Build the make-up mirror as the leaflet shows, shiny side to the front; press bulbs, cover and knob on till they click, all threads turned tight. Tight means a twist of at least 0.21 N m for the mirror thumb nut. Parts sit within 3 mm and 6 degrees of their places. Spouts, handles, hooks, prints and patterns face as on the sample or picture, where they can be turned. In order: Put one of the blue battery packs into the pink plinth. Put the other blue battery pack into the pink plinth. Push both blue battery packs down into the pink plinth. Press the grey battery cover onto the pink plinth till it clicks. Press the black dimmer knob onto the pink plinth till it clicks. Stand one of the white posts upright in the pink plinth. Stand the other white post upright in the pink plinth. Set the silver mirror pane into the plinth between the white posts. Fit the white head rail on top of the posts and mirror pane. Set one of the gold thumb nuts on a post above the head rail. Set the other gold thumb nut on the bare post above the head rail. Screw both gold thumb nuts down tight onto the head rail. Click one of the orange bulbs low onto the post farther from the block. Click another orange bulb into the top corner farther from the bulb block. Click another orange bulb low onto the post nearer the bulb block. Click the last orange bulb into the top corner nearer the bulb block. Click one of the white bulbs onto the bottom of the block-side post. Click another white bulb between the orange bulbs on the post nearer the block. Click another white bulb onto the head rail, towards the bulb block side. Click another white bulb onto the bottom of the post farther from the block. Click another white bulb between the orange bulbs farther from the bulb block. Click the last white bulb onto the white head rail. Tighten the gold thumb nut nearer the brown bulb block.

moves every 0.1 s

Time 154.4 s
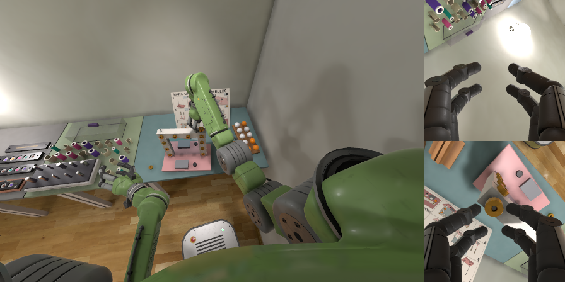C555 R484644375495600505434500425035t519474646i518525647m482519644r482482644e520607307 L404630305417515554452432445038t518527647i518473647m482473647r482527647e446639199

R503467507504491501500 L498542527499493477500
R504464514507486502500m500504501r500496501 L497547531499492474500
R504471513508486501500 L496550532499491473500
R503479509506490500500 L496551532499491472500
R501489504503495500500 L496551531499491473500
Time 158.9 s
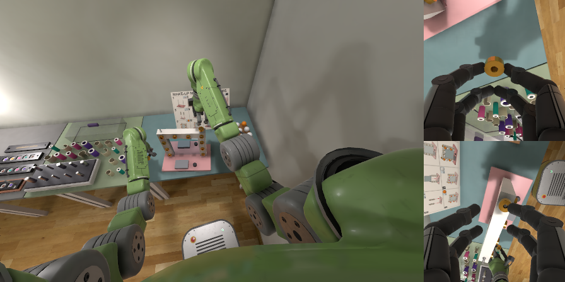C555 R487631376492599508540511409038t519473646i518527647m482527647r482473647e522596305 L401686353477597511462501407021t518518646i518481646m482493642r482507642e438634272

R504507490501451495500 L515437514499490499500
R504506491501452495500 L515438517500490499500
R503506490501452495500 L516439520500489499500
R503506490500452495500 L518440523500489500500
R503506490500451495500 L523442524500490500500
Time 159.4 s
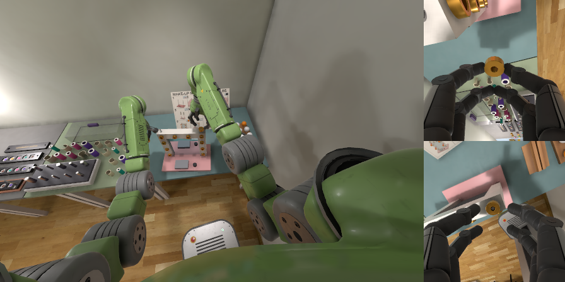C555 R488635371496600504597505475038t519473646i518527647m482527647r482473647e524592301 L410654364476597507481502402021t518518646i518481646m482493642r482507642e439620286

R503506491499452496500e499502499 L528446522500492499500
R503507492499458497500 L531455517499493499500
R502509494499464497500e498506502 L531466511499495500500
R501509496498474498500 L524483506499497500500
R500507497499484499500 L515496502499498500500
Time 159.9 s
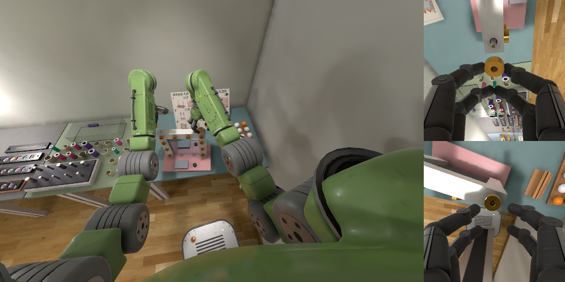C555 R489640368500600500592500539038t519473646i518527647m482527647r482473647e523594300 L424638371476597503491500400021t518518646i518481646m482493642r482507642e444605297

R500504498500492500500 L507502499
R500501498500497500500
R500499499500499500500 L500499498501500499500
hold
hold
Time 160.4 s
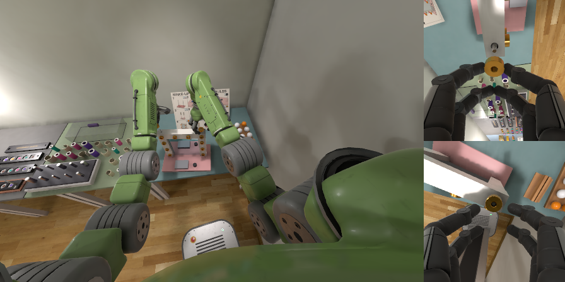C555 R489641368500600500590500544038t519473646i518527647m482527647r482473647e523594300 L425638371476597503491501400021t518518646i518481646m482493642r482507642e445605297

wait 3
L499499498
Li500517493
hold
hold
L503503498
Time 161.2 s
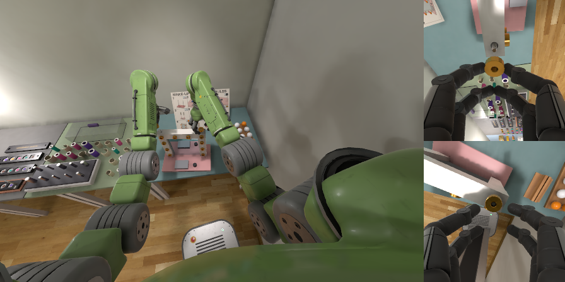C555 R489641368500600500590500544038t519473646i518527647m482527647r482473647e523594300 L425638371476597503491501400020t518518646i518482646m482493642r482507642e445605297

L506507498
L507510498
L505509498
L503508498
L502506498
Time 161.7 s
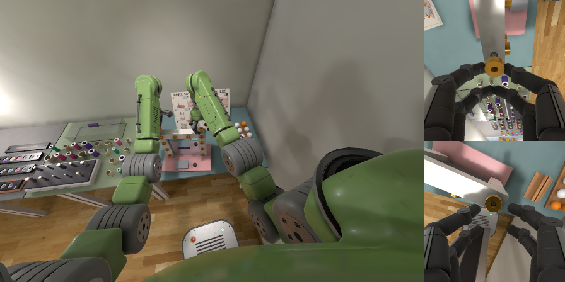C555 R489641368500600500590500544038t519473646i518527647m482527647r482473647e523594300 L427643371476597503491501400020t518518646i518482646m482493642r482507642e446608296

L501503498
L500501498
hold
hold
L500501498
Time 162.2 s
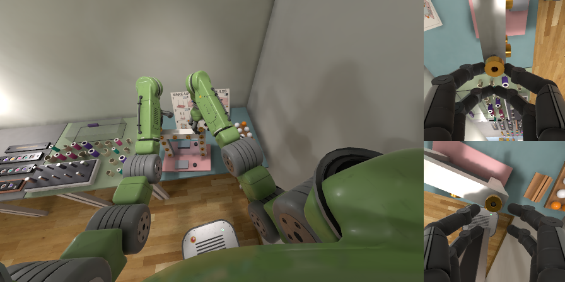C555 R489641368500600500590500544038t519473646i518527647m482527647r482473647e523594300 L427644371476597503491501400020t518518646i518482646m482493642r482507642e446609296

L500503498
L500504498
L501503498
L501502498
hold
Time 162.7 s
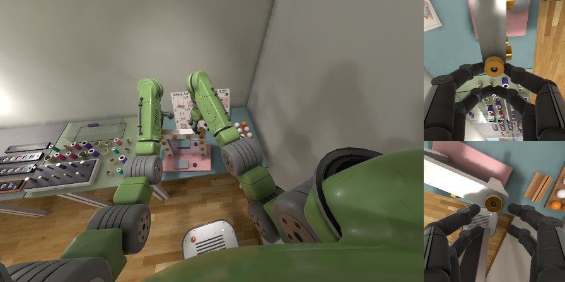C555 R489641368500600500590500544038t519473646i518527647m482527647r482473647e523594300 L427647371476597503491501400020t518518646i518481646m482493642r482507642e446610295

L500499498
hold
Lt500492498i500513496
L500500498t500497500i500505499m500501500r500499500
Lt500501500i500499500m500499500r500501500
Li500499500
Lt500502499i500498500m500498500r500502500
Lt500503500i500498500m500497500r500503500
R501500498 L500499498500496498500t500502500
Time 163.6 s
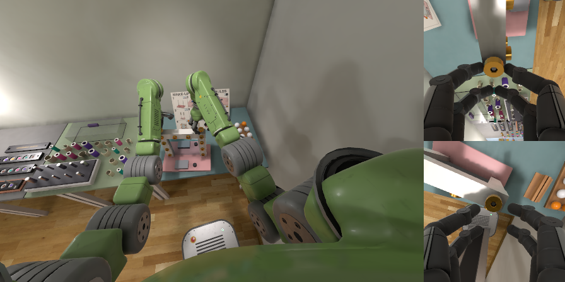C555 R489641368500600500590500544038t519473646i518527647m482527647r482473647e523594300 L427647371477597503491501400025t518520646i518478646m482492643r482508643e446610296

R501504498 L499499496501478488500t500505500i500495500m500489502r500511502
R500509499 L499499493503459479500i500496500m500487503r500513503
R500511499 L500499491504446482500i500497500m500487503r500513503
R499510499t500502501i500497500m500497500r500503500 L502499491503442491500t500498500i500503500m500499502r500501502
R500507498t500507501i500491500m500491500r500508500 L505499492501442498500t500491500i500510500m500502501r500498501
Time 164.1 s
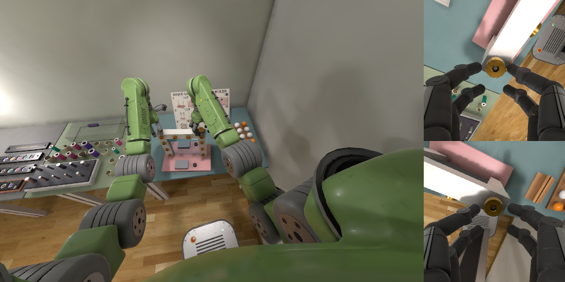C555 R489646368500600500590500544037t519473646i518527647m482527647r482474647e524597299 L428647368500600500561500421034t518525646i518474646m482478646r482522646e440611296

R502504498t500511500i500487500m500488500r500512500 L508499493500447500500t500489501i500512500m500508501r500492501
R502502499t500504500i500498500m500497500r500502500 L506498495500467500500t501499500i500505500m500504500r500496500
R501501499500504500500t500506498i500492497m500492497r500508497 L502498498500492500500t501503499i500500499m500504500r500496500
R497500498500525500500t500511495i500485493m500486494r500514494 L497499501500523500500t501494498i500509497m500504498r500496498
R493500498500547500500t500517493i500477490m500478491r500522491 L494499503500547500500t500486496i500517494m500512495r500488495
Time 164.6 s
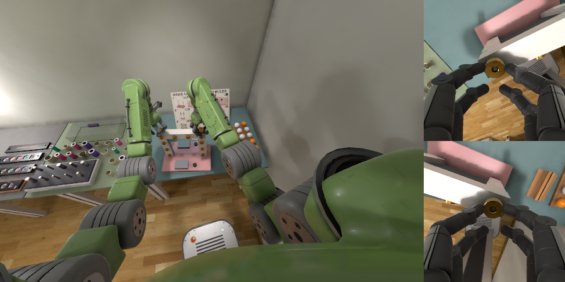C555 R488647368500600500595500530022t519480647i518518646m482514645r482486644e523599300 L429647367500600500585500448025t519522646i518480647m482485646r482515646e440612296

R491499499500558500500m500483493r500517493 L494499504500558500500t500481494i500524490m500519491r500481491
R492499501500560500500t500517494i500477491r500511496 L495499506500560500500t500481493i500524490m500517492r500483492
R492499503500560500500r500509496 L497499507500560500500
R493499505500560500500 L499499507501560501500
R495499506500561500500 L501499507501560500500
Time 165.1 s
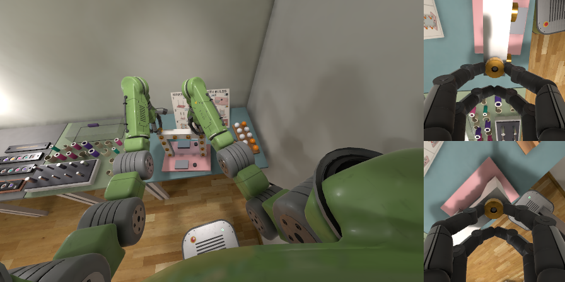C555 R484647369500600500571500429020t518482646i518518646m482506642r482494642e520604303 L427647371500600500493500400020t519518647i518482646m482494642r482506642e439607298

R497499507500561500500 L503499507500560500500i500525489
R499499508500560500500 L505499506500560500500
R501499508500560500500 L506499505501560500500
R503499508500560500500 L508499503501560501500
R505499508500561500500 L509499501501561501500
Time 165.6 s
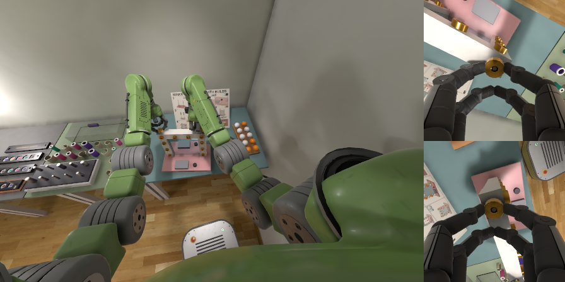C555 R483647373499600500467500406020t518482646i518518646m482506642r482494642e518608308 L430647375500600500407500463020t519518647i518482646m482494642r482506642e441602300

R507500506500560499500 L509499499500560500500
R508500505500560499500 L509499498500560500500
R509499503500560500500 L508499495500560500500
R510499501500560500500 L507499493500560500500
R510499499500560500500 L506499492500560500500
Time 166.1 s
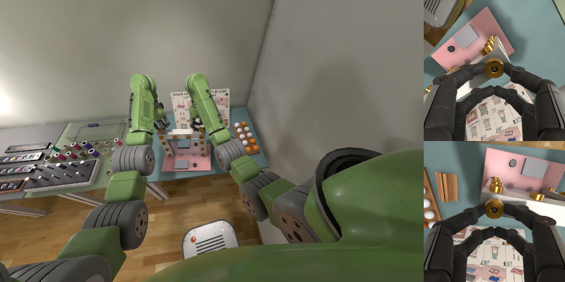C555 R486647376500600500401500489020t518482646i518518646m482506642r482494642e518612311 L435647374501600500426500567020t519518647i518482647m482494642r482506642e443599298

R510499497500560500500 L505499491501560500500
R510499495500560500500 L503499490501560500500
R509500493500560500500 L501499489500561501500i501525489
R507500492500560499500 L499499489500561501500
R505499491500560499500 L497499490500561500500
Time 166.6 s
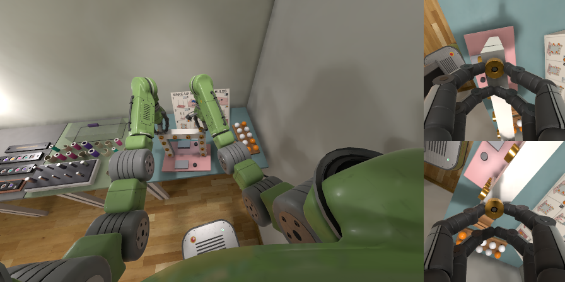C555 R491647374500600500446500584020t518482646i518518647m482506642r482494642e521613308 L436647370500600500528500596020t519518647i518482647m482494642r482506642e444597293

R503499490500560500500 L495499491500560500500
R501500490500560500500t500512496i499481493m500493497r500507497 L493499492500560500500
R500500490500556500500t500504499i500493498m500498499r500502499 L492499494500560500500e496496498
R499499492500548500500t500499500i500501500m500501500r500499500 L491499495500559500500t499487495i501519493m500508497r500492497
R499500495500529500500m500501500r500499500 L491499497500554500500t500495499i500507498m500503499r500497499e496499501
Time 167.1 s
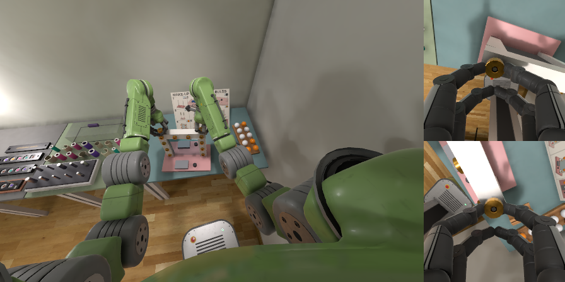C555 R491647370500600500545500590022t518480647i518519647m482507642r482493642e522613305 L432648367500600500598500517020t519518647i518482647m482494642r482506642e442594290

R500500497500511500500t500499499i500502500m500502500r500498500 L493500499500545500500t500501500i500499500m500499500r500501500
Rt500499499i500503500m500502500r500498500 L496499499500527500500i500498500m500499500r500501500
Rt500495499i500506500m500508501r500492501 L499499498500510500500t500501500i500498500m500498500r500502500
R500499499t500493500i500506500m500513503r500486503 Lt500502500i500498500m500498500r500502500
Rt500495500m500514503r500486503 Lt500505499i500495500m500492501r500508501
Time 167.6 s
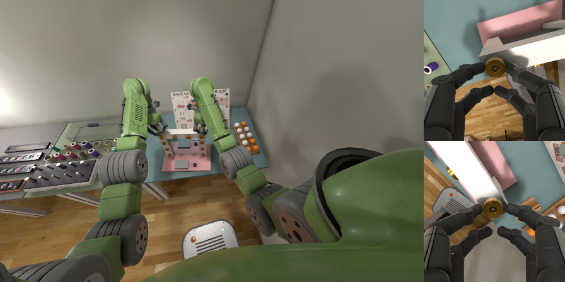C555 R491647370500600500553500585033t518475646i518524647m482514643r482486643e522612304 L430647366500600500597500474025t519521647i518480647m482492643r482508643e441593290

Rt500499500i500502500m500511503r500489503 L500500499t500507499i500494500m500486503r500514503
Rt500501500m500507502r500493502 Lt500504499m500486503r500514503
R500499498 Lm500489503r500511503
Lm500493501r500507501
Rm500501500 L501499498m500496501r500504501
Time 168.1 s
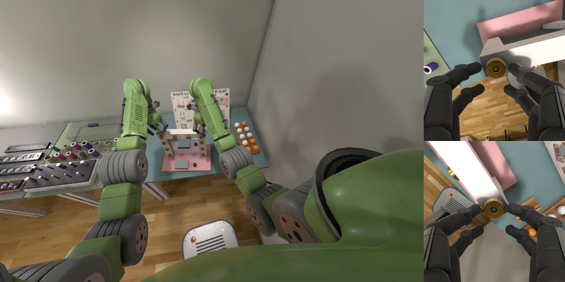C555 R491647369500600500553500585036t518474646i518526647m482525646r482475646e522612304 L430647367500600500597500475037t519527646i518474647m482476646r482524646e441593290

R501498498m500501500
hold
hold
R502499502500475500500 L504499499500476501500
R503499506500450500500 L508499499500451501500
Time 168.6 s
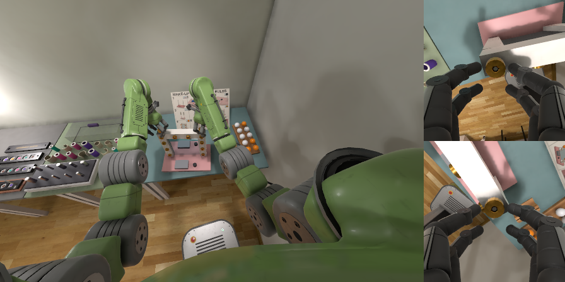C555 R491647369500600500549500587036t518474646i518526647m482526646r482475646e522612304 L431647366500600500598500478037t519527646i518474647m482474647r482526647e442594290

R502499509500441500500 L510499500500441500500
R500499508500441500500 L509499502500440500500
R498499507501441500500 L508499504500440500500
R496499507501440500500 L507499505500440500500
R494499505500440500500 L505499506500440500500
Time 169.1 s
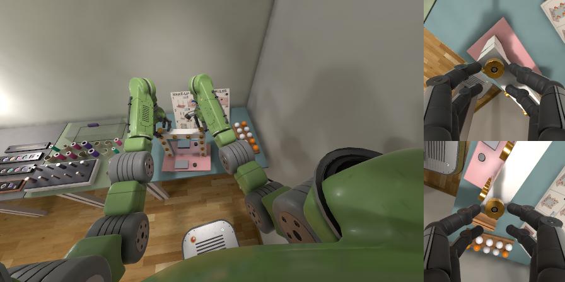C555 R490647375500600500437500577036t518474646i518526647m482526646r482475646e522606307 L435647368500600499555500583037t519527646i518474647m482474647r482526647e443599293

R493499504500440500500 L503499507500440500500
R492499502500440500500 L501499507500440500500
R492499500500440500500 L499499507500440500500
R492499498500440500500 L496499507500440501500
R491499496500440500500 L495499506500440501500
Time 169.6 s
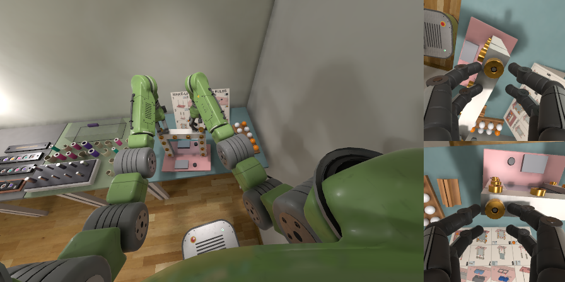C555 R486647376500600500403500477036t518474646i518526647m482526646r482475646e520600308 L435647373500600499450501587037t519527646i518474647m482474647r482526647e443601298

R492499493500440500500 L494499504501440500500
R494499492500441500500e499487496 L493499502501440500500
R496499491500440501500e499490496 L492499501500440500500e497501505
R497499490500440501500e500497496 L491499499500440500500e497499505
R499500490500440500500 L491499497500440500500e495504502
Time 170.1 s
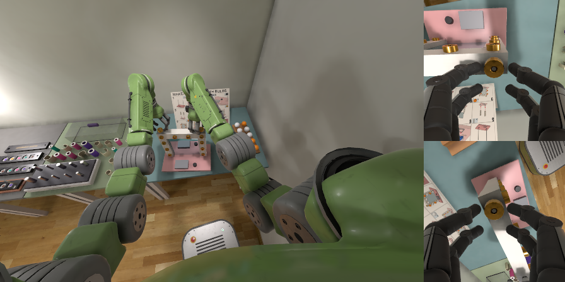C555 R483647373500600500467500406036t518474646i518526647m482526646r482475646e519595305 L432647375500600500400500504037t519527646i518474647m482474647r482526647e441603300

R501499490501440500500e501502495 L492499496500440500500e497502502
R503499490500440500500 L493499493500440500500
R505498491500440500500e503501495 L494499491500440500500e498502499
R507499491500440500500 L496499490500440500500
R508500493500441500500 L498499490500440500500
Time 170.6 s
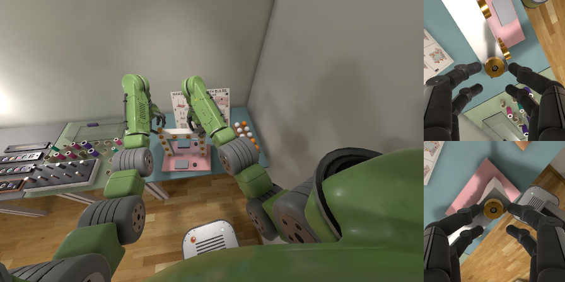C555 R484646368500600500578500437036t518474646i518526647m482526646r482475646e521595300 L428646373500600500462500407037t519527646i518474647m482474647r482526647e439605299

R509500495500440500500 L500500489500440500500
R509500497500440500500t500502500i500497500m500497500r500502500e503507500 L501499490500440500500t499498500i500503500m500503500r500497500e500504499
R510499499500440500500t500508500i500491500m500492500r500508500 L503499490500440500500t499492500i500509500m500509500r500491500
R509499501500444500500t500511500i500488500m500488500r500512500e503503502 L505499491500445500500t500489500i500512500m500512500r500488500e501504497
R506499501500464500500t500503500i500498499m500498500r500502500 L504499493500465500500t500489500i500506500m500505500r500495500e502505498
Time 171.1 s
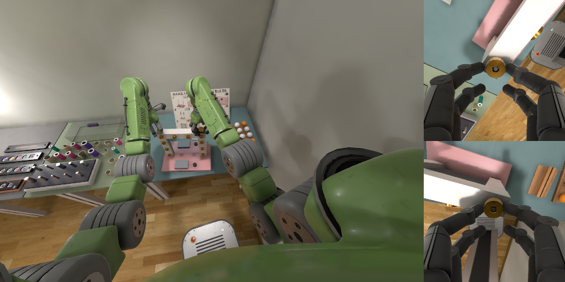C555 R489646368500600500592500540024t518480647i518520647m482520647r482480647e524595299 L428647368500600500565500424024t518521647i518480647m482481647r482519647e440610296

R502500499500491500500t500503499i500493498m500494498r500506498 L501499497500491500500t500501500i500506500m500505500r500495500
R497500498500523500500t500509496i500486494m500488495r500512495 L498499502500523500500t500495497i500510496m500507497r500493497
R493500497500547500500t500515494i500478491m500479491r500520491 L496499505500548500500t500489495i500519492m500515493r500485493
R491499498500558500500m500483492e494506504 L497499507500558500500t500483493i500525488m500521490r500479490
R491499500500561500500t500517494i500477491m500488495r500512495 L499499507500560500500i500524489m500516492r500484492
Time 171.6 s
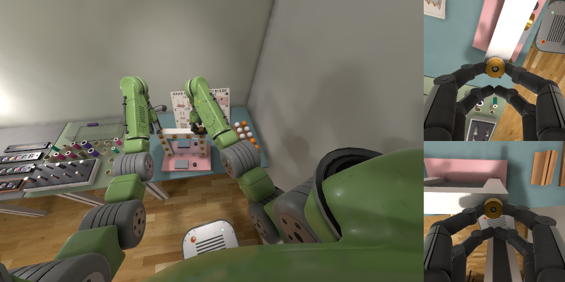C555 R487646367500600500600500495020t518481646i518517646m482506641r482494641e522598300 L427647370500600500525500403020t518519646i518483647m482494642r482506642e439607297

R492499502500561500500 L501499507501561500500t500483494m500512495r500488495
R493499504500560500500 L503498507501560500500m500511495r500489495
R495499506500560500500 L505498506500560500500i500524489
R497499507500560500500 L506499505500560500500
R499499507501560499500 L508499504501560500500
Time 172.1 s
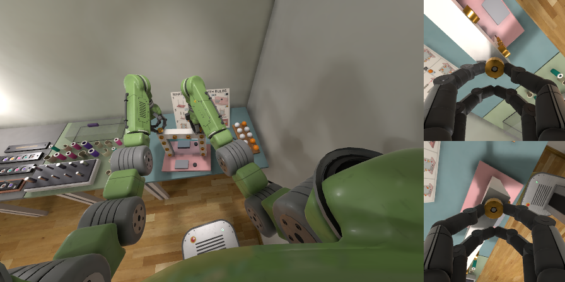C555 R483647370500600499539500408020t518482646i518518646m482506642r482494642e519603304 L429647374501600500423500436020t518518646i518482647m482494642r482506642e440601299

R501500508501560499500 L509498502501560500500
R503500508500560500500 L509498500500560500500
R505499508500560501500 L509499498500560500500
R507499507500561500500e500504509 L509499496501561500500e502496500
R508499505500561500500 L508499494501561500500e504496496
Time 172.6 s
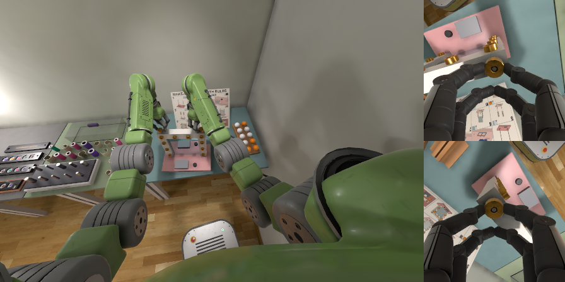C555 R483647374499600500444499417020t518482646i518518647m482506642r482494642e518607309 L433647375501600500405501530020t519518646i518482647m482494642r482506642e442598299

R509500503500560500500 L507499492500560501500
R510500501500560500500 L505499491500560501500
R511500499500560499500 L503499490500560500500
R511499497500560499500 L502499489500560500500
R510500495500561500500 L499499489500561500500
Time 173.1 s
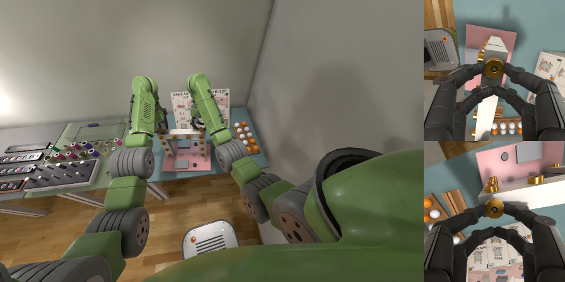C555 R488647376500600500403500526020t518482646i518518647m482506642r482494642e519612310 L436648371500600500496500600020t518517646i518481647m482494642r482506642e444596294

R509500493500560500500 L497499489500560500500
R508500492500560500500 L495499490500560500500
R506500491500560500500e502502498 L493499492500560500500e497497496
R504500489500560500500 L492499493500561500500
R502500489499560500500t500512496i499482493m500493497r500507497 L491499495500561500500t500489496i500520492m500509496r500491496
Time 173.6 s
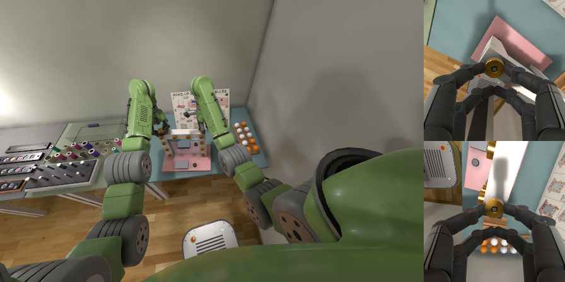C555 R491648373500600501481499598020t518482646i518518647m482506642r482494642e522614307 L434648367500600500588500547020t518518646i518482647m482494642r482506642e443595291

R500500490499560500500t500504499i500493498m500497499r500502499 L490499497500560500500t500496499i500507498m500503499r500497499e495501501
R498499490500556500500t500499500i500501500m500501500r500499500 L491499499500556500500t500501500i500499500m500499500r500501500
R498500493500536500500m500501500r500499500 L494499500500535500500i500498500m500499500r500501500
R500500497t500498500i500502500m500502500r500499500 L498499499500513500500t500501500i500498500m500498500r500502500
R501499499500502500500t500498500i500502500m500502500r500498500 Lt500501500i500497500m500498500r500502500
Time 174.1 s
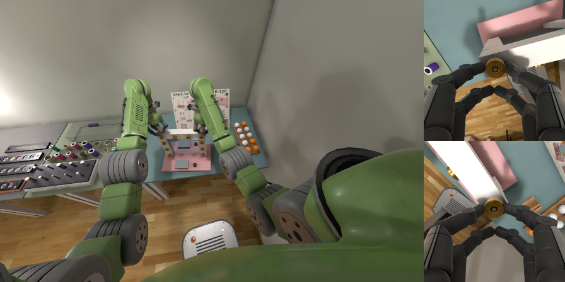C555 R491648369500600500554500584024t518480647i518521647m482508643r482493643e522613304 L430647367500600500596500473025t518521647i518480647m482493643r482508643e442593290

Rt500494500i500505500m500508501r500492501 Lt500505500i500495500m500492501r500508501
Rt500492500i500506500m500514503r500486503 Lt500508499i500494499m500486502r500514502
Rt500494499m500514503r500486503 Lt500506500i500496500m500486503r500514503
R500499501500487500500t500499500i500502500m500511503r500489503 L502499498501487500500t500501500m500489503r500511503
R502499504500463500500m500507502r500493502 L506499498501463500500m500493502r500507502
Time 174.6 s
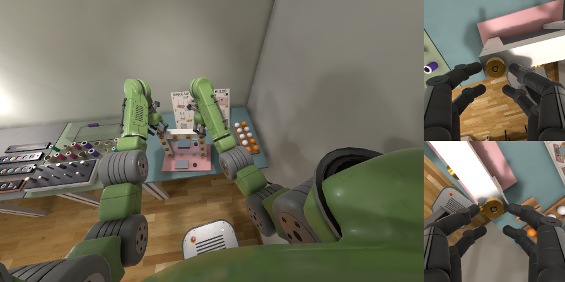C555 R491648369500600500552500585038t518472646i518526647m482520645r482480645e522613304 L430647367500600500597500475037t518528647i518474647m482480645r482521645e442594290

R503499507500446500500m500504501r500496501 L509500500500446500500
R502499508500441500500 L510499501500440500500
R499499508500440500500 L509499503500439500500
R497499507500440500500 L508499504500440500500m500499500
R495498506501440500500 L506499506500441500500
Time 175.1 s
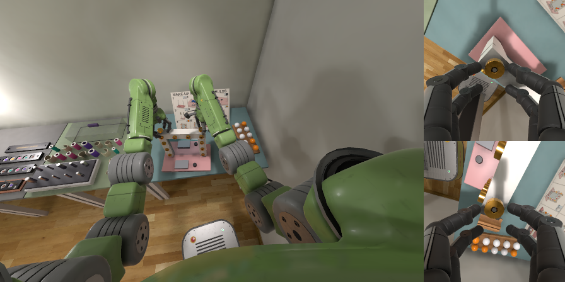C555 R491648374500600500456500590036t518474647i518526647m482526647r482475647e522607307 L435648368500600500573500568036t518526647i518474647m482475647r482525647e443599292

R494499504501440500500 L504499507500441500500
R492499503500440500500 L502499507500440500500
R491499501500440500500 L500499507500440500500
R491499499500440500500 L498500507500440500500
R492499497500440500500 L496499506500440500500
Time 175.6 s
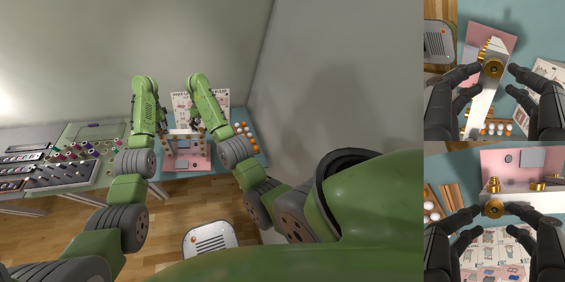C555 R486648376500600500401500489036t518474647i518526647m482526647r482474647e520601308 L436648373500600499461501592036t518526647i518474647m482474647r482525647e443601297

R492499495500440500500 L495499505500440500500
R493499493500441500500 L493499504500440500500
R495499492500441500500e499489497 L492499502501440500500
R496499491500440500500e500490495 L491498500501440500500
R498499490500440500500e500498495 L491499498500439500500e496502503
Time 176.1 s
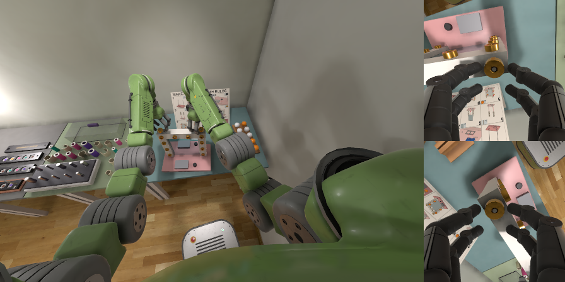C555 R483647373500600500465500406036t518474647i518526647m482526647r482474647e519595305 L432647375501600500400501506036t518526647i518474647m482474647r482525647e441603300

R500499489500440500500 L492498496500440500500e495502502
R502499490500440500500e502501495 L493499494500441500500e497501501
R504500490500440500500 L493500492500440500500
R506499492500440500500e503501496 L494499491500440500500e499503499
R507499492500440500500 L497499490500440500500
